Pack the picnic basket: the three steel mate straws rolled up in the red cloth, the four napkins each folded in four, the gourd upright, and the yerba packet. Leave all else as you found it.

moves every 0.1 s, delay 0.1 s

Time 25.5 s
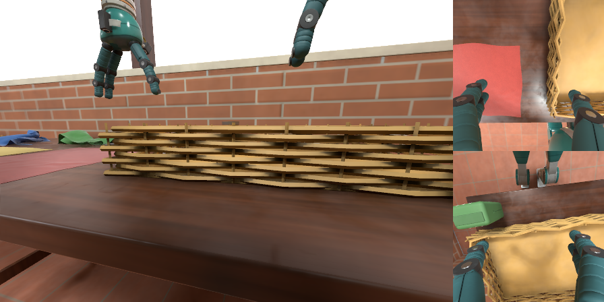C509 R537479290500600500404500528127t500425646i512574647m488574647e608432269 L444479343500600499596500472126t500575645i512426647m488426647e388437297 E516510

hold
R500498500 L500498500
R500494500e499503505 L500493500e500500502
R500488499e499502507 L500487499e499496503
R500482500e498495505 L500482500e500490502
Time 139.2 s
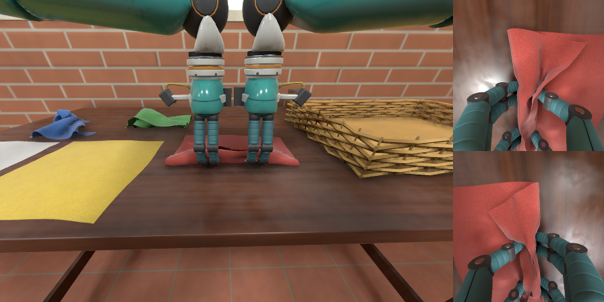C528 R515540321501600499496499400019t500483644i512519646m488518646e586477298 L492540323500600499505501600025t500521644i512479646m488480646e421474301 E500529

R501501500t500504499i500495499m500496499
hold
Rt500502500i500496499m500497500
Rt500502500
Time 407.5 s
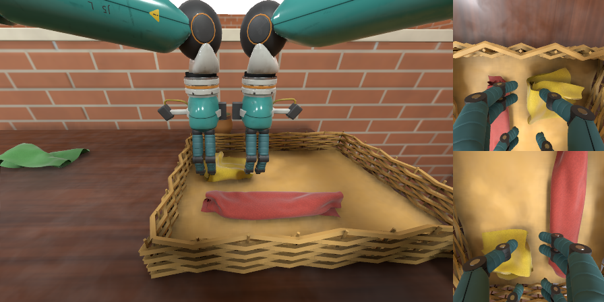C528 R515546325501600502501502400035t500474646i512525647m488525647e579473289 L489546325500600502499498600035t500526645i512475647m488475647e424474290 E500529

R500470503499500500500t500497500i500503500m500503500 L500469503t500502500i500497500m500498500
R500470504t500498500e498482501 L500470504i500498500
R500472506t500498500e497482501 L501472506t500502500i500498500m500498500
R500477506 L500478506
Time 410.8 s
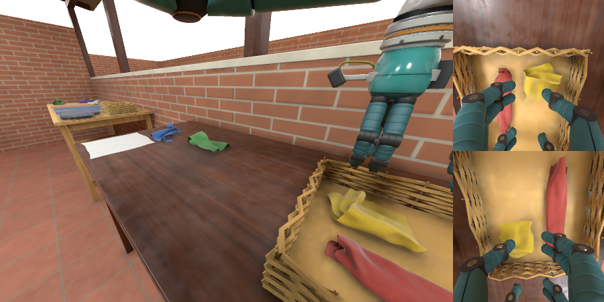C524 R574526297500600500438500421042t500470646i512528647m488528647e598464227 L554527313500600500562500579042t500530645i512471647m488471647e480465323 E539524

E375514
E394512
E427508
hold
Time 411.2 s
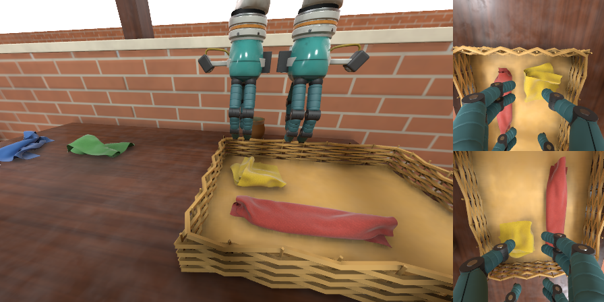C527 R528525326500600500488500401042t500470646i512528647m488528647e586463278 L503525329500600500513500599042t500530645i512471647m488471647e434464300 E508528

hold
hold
hold
hold
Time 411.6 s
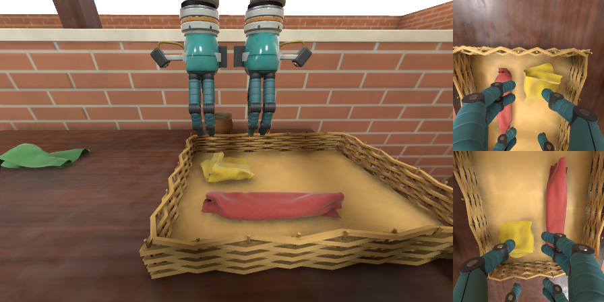C528 R515525329500600500501500400042t500470646i512528647m488528647e578462289 L489525328500600500499500600042t500530645i512471647m488471647e425464290 E500529

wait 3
B500501500
B500503500
L500500500 B499505500
B499507500
B499508500
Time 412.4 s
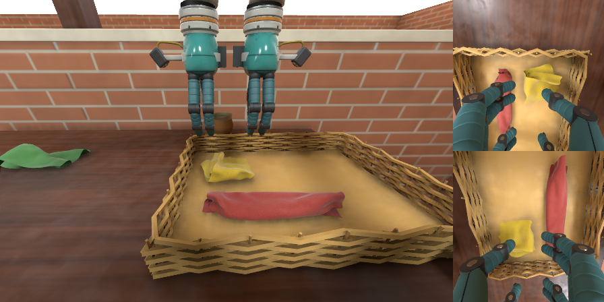C528 R515525329500600500501500400042t500470646i512528647m488528647e578462289 L489525328500600500499500600042t500530645i512471647m488471647e425464290 E500529

B499509500
B499511500
B498513500
B498514500
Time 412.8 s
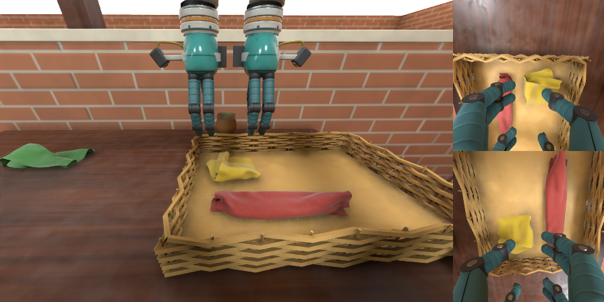C528 R515525329500600500501500400042t500470646i512528647m488528647e578462289 L489525328500600500499500600042t500530645i512471647m488471647e425464290 E500529

B498516500
B498517500
B497519500
B497520500
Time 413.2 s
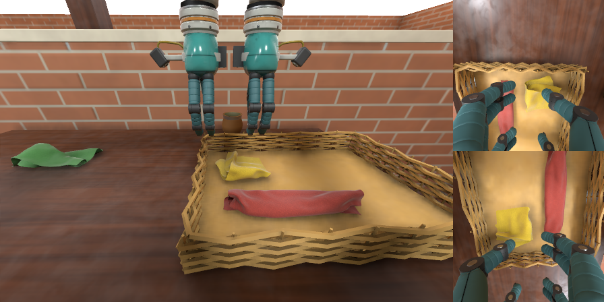C528 R515525329500600500501500400042t500470646i512528647m488528647e578462289 L489525328500600500499500600042t500530645i512471647m488471647e425464290 E500529

B497522499
B497523499
B497524500
B497526500
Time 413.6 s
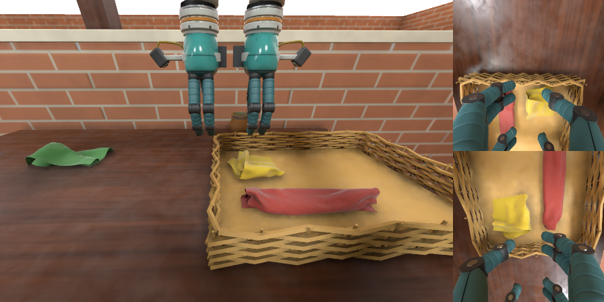C528 R515525329500600500501500400042t500470646i512528647m488528647e578462289 L489525328500600500499500600042t500530645i512471647m488471647e425464290 E500529

B497527500
B497528500
B496529500
B496530500
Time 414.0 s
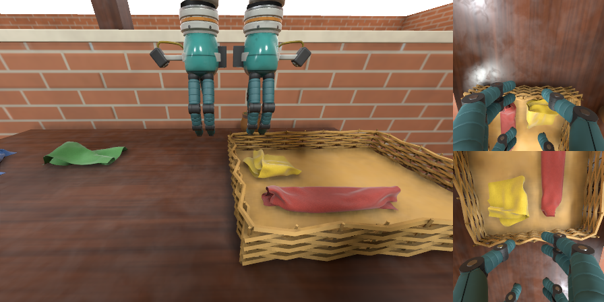C528 R515525329500600500501500400042t500470646i512528647m488528647e578462289 L489525328500600500499500600042t500530645i512471647m488471647e425464290 E500529

B496531500
B496532500
R500500500 B496534499
B495535499
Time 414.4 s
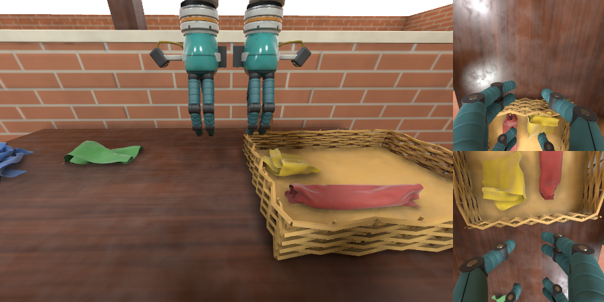C528 R515525329500600500501500400042t500470646i512528647m488528647e578462289 L489525328500600500499500600042t500530645i512471647m488471647e425464290 E500529

B495535500
B495535500
B496536500
B496537500
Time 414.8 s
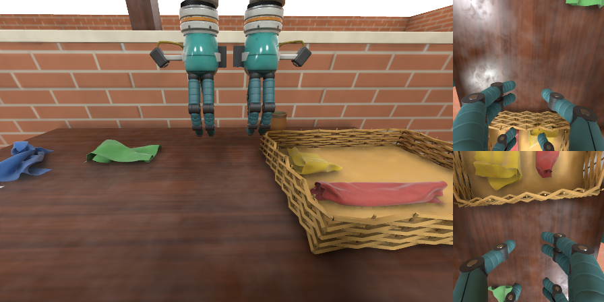C528 R515525329500600500501500400042t500470646i512528647m488528647e578462289 L489525328500600500499500600042t500530645i512471647m488471647e426464290 E500529

B495538500
B495538499
B495539499
B495540500
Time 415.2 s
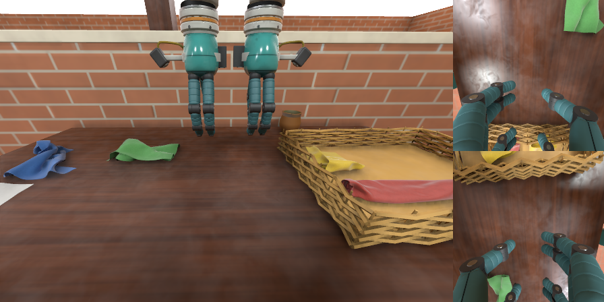C528 R515525329500600500501500400042t500470646i512528647m488528647e578462289 L489525328500600500499500600042t500530645i512471647m488471647e426464290 E500529

B495540500
B495540500
B495540500
B495540500
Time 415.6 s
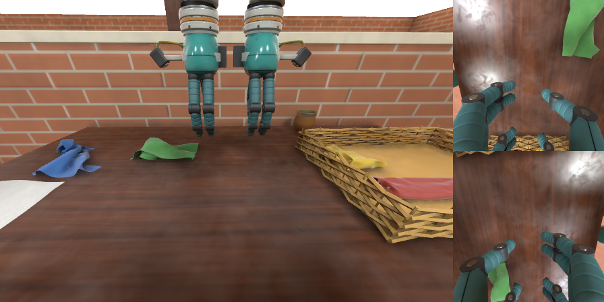C528 R515525329500600500501500400042t500470646i512528647m488528647e578462289 L489525328500600500499500600042t500530645i512471647m488471647e426464290 E500529

B495540499
B494540499
B494540500
B495540500
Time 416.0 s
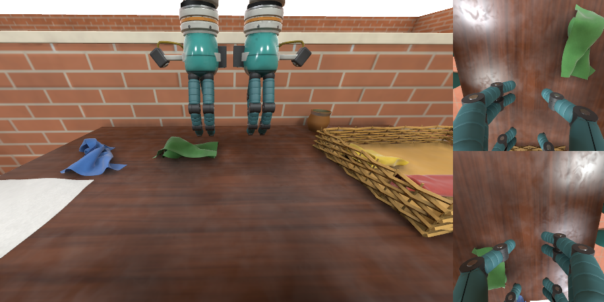C528 R515525329500600500501500400042t500470646i512528647m488528647e578462289 L489525328500600500499500600042t500530645i512471647m488471647e426464290 E500529

B495540500
B495540500
B495540500
B495539500
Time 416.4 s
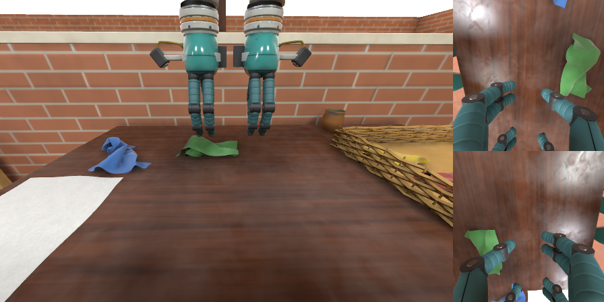C528 R515525329500600500501500400042t500470646i512528647m488528647e578462289 L489525328500600500499500600042t500530645i512471647m488471647e425464290 E500529

B495539499
B495538499
B495538500
B495537500
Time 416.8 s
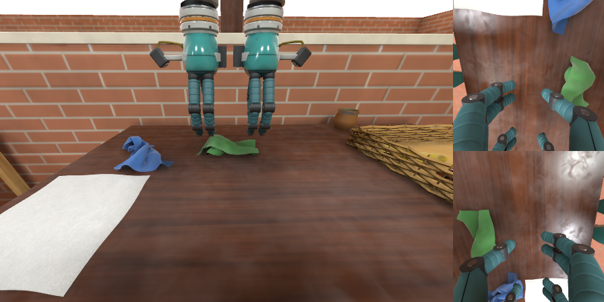C528 R515525329500600500501500400042t500470646i512528647m488528647e578462289 L489525328500600500499500600042t500530645i512471647m488471647e425464290 E500529

B496536500
B496535500
B495535500
B495534499
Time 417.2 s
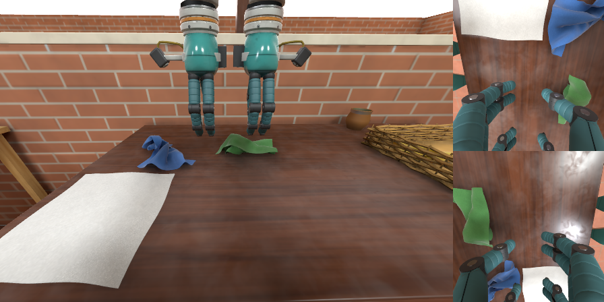C528 R515525329500600500501500400042t500470646i512528647m488528647e578462289 L489525328500600500499500600042t500530645i512471647m488471647e425464290 E500529

B496533499
B496532500
B496531500
B496530500
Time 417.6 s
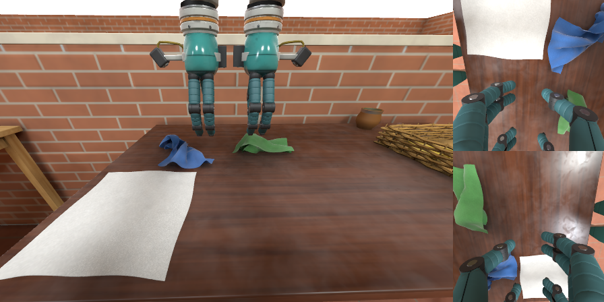C528 R515525329500600500501500400042t500470646i512528647m488528647e578462289 L489525328500600500499500600042t500530645i512471647m488471647e426464290 E500529

B496529500
B497528500
B497526500
B497525500
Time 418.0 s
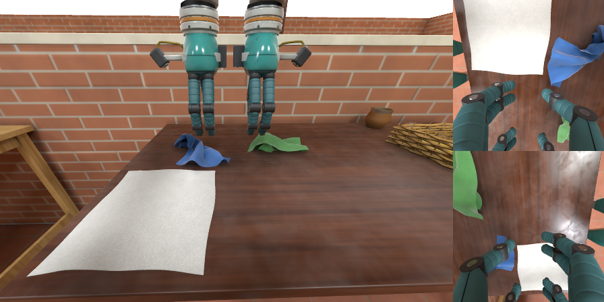C528 R515525329500600500501500400042t500470646i512528647m488528647e578462289 L489525328500600500499500600042t500530645i512471647m488471647e426464290 E500529

B497524500
B497523500
B497521500
B497520499
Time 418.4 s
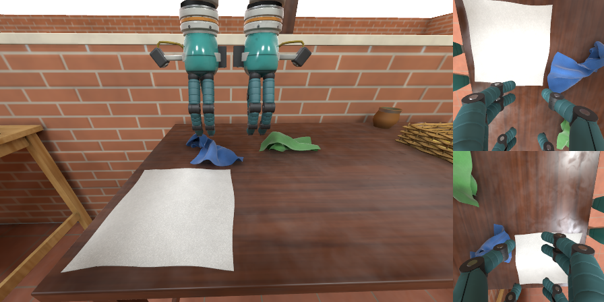C528 R515525329500600500501500400042t500470646i512528647m488528647e578462289 L489525328500600500499500600042t500530645i512471647m488471647e426464290 E500529

B498518499
B498517500
B498516500
B498514500
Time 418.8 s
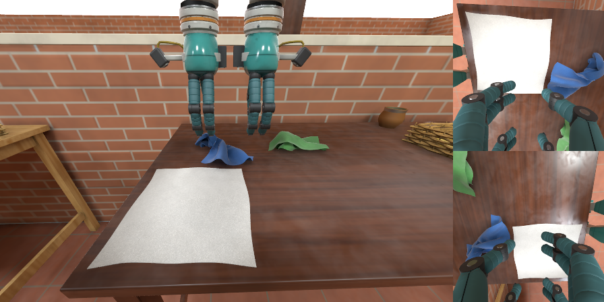C528 R515525329500600500501500400042t500470646i512528647m488528647e578462289 L489525328500600500499500600042t500530645i512471647m488471647e425464290 E500529

B498512500
B499511500
B499509500
B499507500
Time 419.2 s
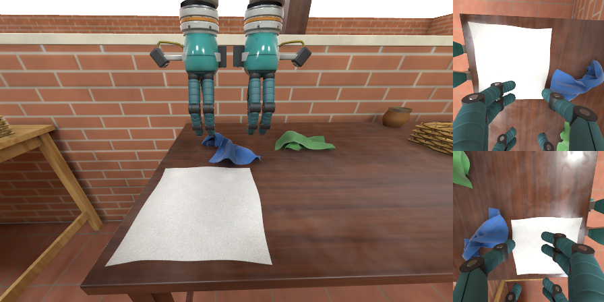C528 R515525329500600500501500400042t500470646i512528647m488528647e578462289 L489525328500600500499500600042t500530645i512471647m488471647e425464290 E500529

B499506500
B499505500
hold
hold
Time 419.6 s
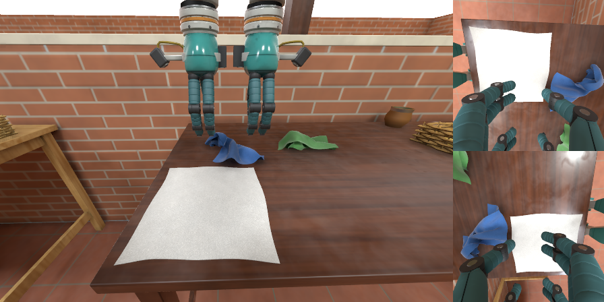C528 R515525329500600500501500400042t500470646i512528647m488528647e578462289 L489525328500600500499500600042t500530645i512471647m488471647e425464290 E500529

hold
R500503495500504500500 L499503502500504500500
R498506489500508500500t500501500 L495505505500508500500t500499500m500501500
R497509483500512500500 L492508507500511500500
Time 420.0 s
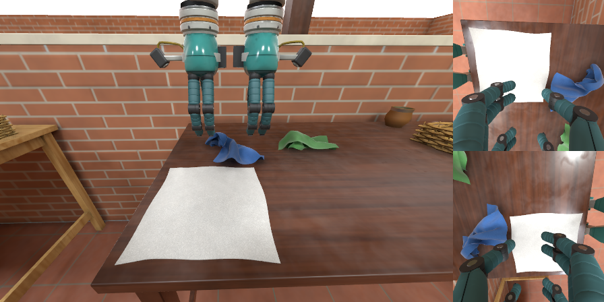C528 R515525328500600500499500400042t500470646i512528647m488528647e578462289 L489525329500600500501500600042t500530645i512471647m488471647e425464290 E500529

R496511478500515500500 L492510509500515500500i500501500
R495512477500516500500 L492512510500517500500
R495511478500517500500i500499500m500499500 L493512510501517500500t500499500m500501500
R494512479500517501500 L494512509501517500500
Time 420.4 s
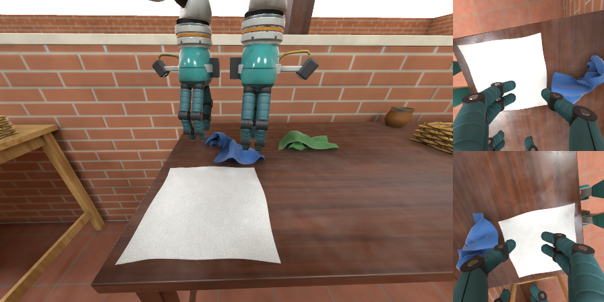C528 R513530319501600500478500402041t500471646i512529647m488528647e581464289 L486530332500600499522501597041t500529645i512472647m488472647e425467290 E500529

R493512480500517501500t500501500 L495511508500516500500i500501500
R493512480499517500500 L496511507500516500500
R493511481499516500500i500499500 L496511507500517500500t500499500m500501500
R493511482500516500500e497503501 L496511506500517501500
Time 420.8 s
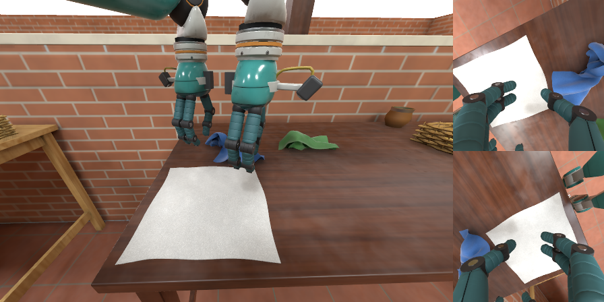C528 R510535310500600500453500411040t500471646i512528647m488528647e581467288 L483535336500600500546500589039t500529645i512472647m488472647e425469290 E500529

R492511484500517500500t500501500m500499500 L498510505501516501500i500501500
R492511485500517500500 L499510505501516500500
R492511486500517500500 L499510504500517500500
R490510487500517501500 L501510503500517500500
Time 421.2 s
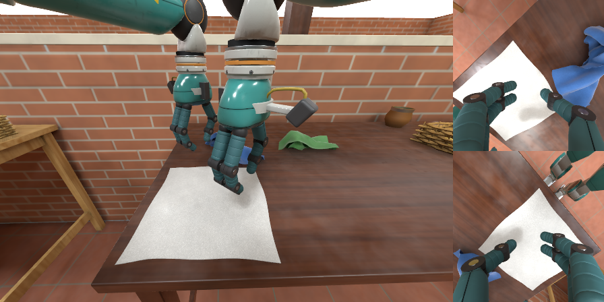C528 R507540302500600500433500426038t500472646i512527647m488527647e580470289 L482539338500600500567500574038t500528645i512473647m488473647e426472290 E500529

R489509487500517501500 L503509502500517500500
R487508487500517500500 L504508502500516500500
R485507487500516500500 L506507502500516501500
R484507487500516500500 L507507502500517501500
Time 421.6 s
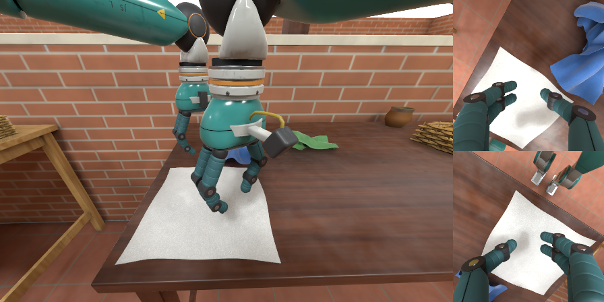C528 R502544297500600500416500446038t500472646i512527647m488527647e576473290 L483543339500600500584500554038t500528645i512473647m488473647e428474290 E500529

R483507488500517500500 L508507502500517500500
R483508489500517500500 L508508501500516500500
R485509490500517501500 L507509501500516501500
R487510492500517501500 L507510501500517501500
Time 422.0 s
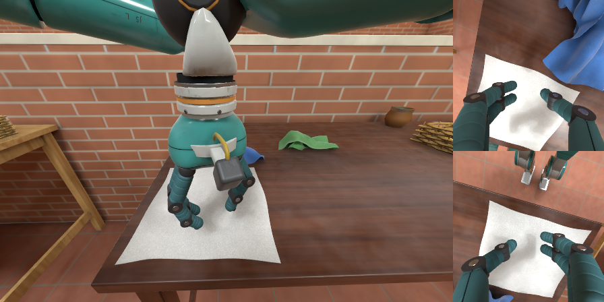C528 R494547291500600500405500469038t500472646i512527647m488527647e568477290 L486547340499600500595501531038t500528645i512473647m488473647e433476291 E500529

R489511494500516500500e488507500 L507511501500517500500
R492515496500515500500e491508499 L504515501500515500500
R496519498500513500500 L502519501500513500500
R498521499500508500500 L501520500500508500500
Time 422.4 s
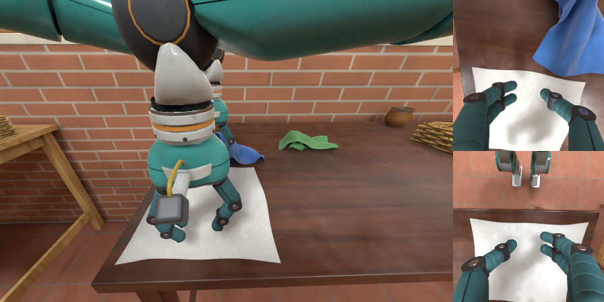C528 R490552288500600501400500493038t500472646i512527647m488527647e564481290 L489552341498600500600502506038t500528645i512473647m488473647e437479291 E500529

R500519500 L501519499
R500511500 L500510501501500500500
R500503500 L500503500
hold
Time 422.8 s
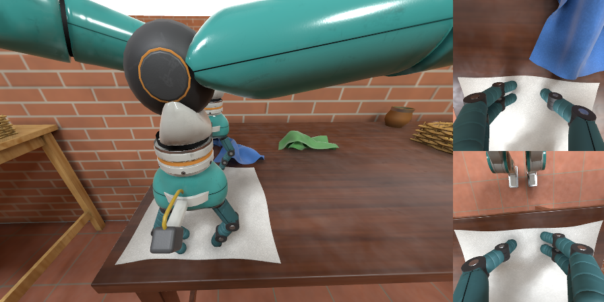C528 R489560288500600500400500501038t500472646i512527647m488527647e562486289 L489560341498600500600502499038t500528645i512473647m488473647e439482290 E500529

hold
L500501500
R500501500 L500502500
R500503500 L500503500
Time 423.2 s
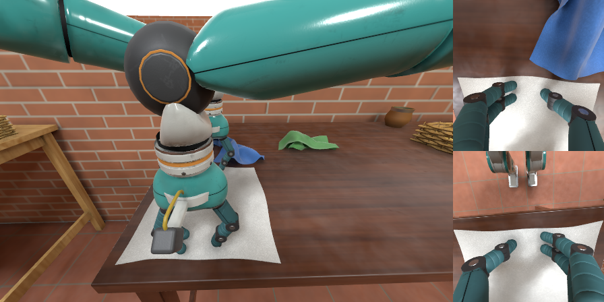C528 R489560288500600501400500500038t500472646i512527647m488527647e563486289 L489560341498600500600502499038t500528645i512473647m488473647e438483290 E500529

R500504500 L500504500
R500504500 L500505500
L500505500
R501504500 L500505500
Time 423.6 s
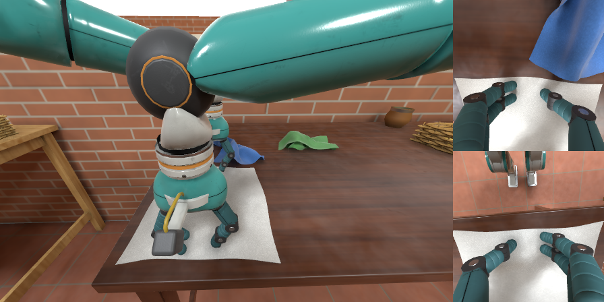C528 R489561288499600501400499500037t500472646i512526646m488526647e563486289 L489561341498600500600502499037t500527645i512473647m488473647e439483290 E500529

Rm500501500
L499505500
hold
Lt500501501
Rt500501500 Lt500499501i500503500m500503500
R501504500499500500500t500504499i500497500m500497500 L499504500t500496499i500504499
R501503500t500508498i500494499m500494499 Lt500491497i500508498m500507498
R501503500500500500500t500512497i500491498m500491498 L499503500500500502500t500487496i500510497m500510497
